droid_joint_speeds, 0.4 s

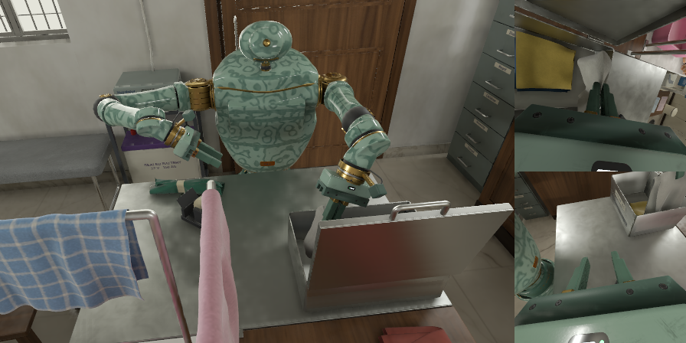R joints 116 70 -85 118 151 -65 -36, 482 -158 196, 7 82 -57, 99 1 14, 40. L joints 109 6 -44 32 101 -110 64, 763 111 193, 29 -38 -88, 6 -91 42, 4. Torso joints 167. Base. Camera 1332 -43 769, -81 0 -59, 2 100 -3

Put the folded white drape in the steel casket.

[0.00, 0.00, 0.00, 0.00, 0.00, 0.00, 0.00, 0.64, -0.04, -0.04, -0.01, -0.05, -0.07, 0.10, -0.07, 0.96, 0.000, 0.000, 0.000, 0.000]
